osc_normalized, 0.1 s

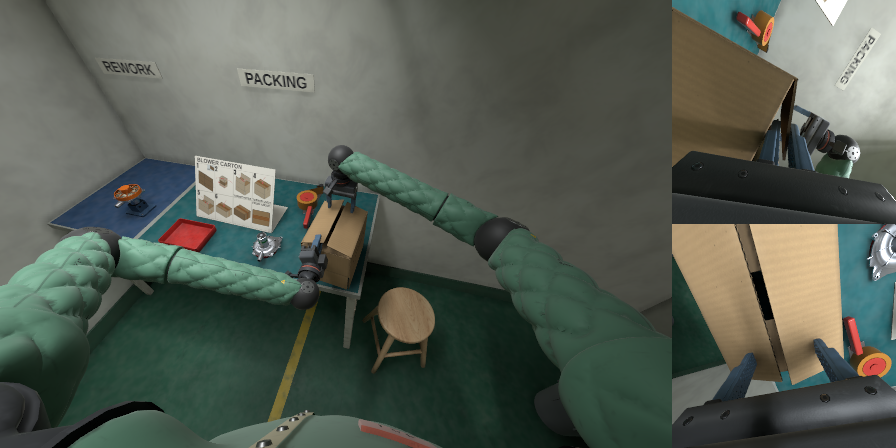R 838 46 245, 0 -1 -100, 24 97 -1, 80. L 678 112 231, 100 -7 -4, 6 25 97, 12. Base. Head 5 46. Camera 146 10 876, 69 6 -72, 8 -100 0

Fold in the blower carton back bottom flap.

[0.000, 0.000, 0.000, 0.000, 0.000, 0.000, -0.45, -0.007, 0.002, 0.003, 0.000, 0.000, 0.000, 0.67, 0.000, 0.000, 0.000, 0.000, 0.000]
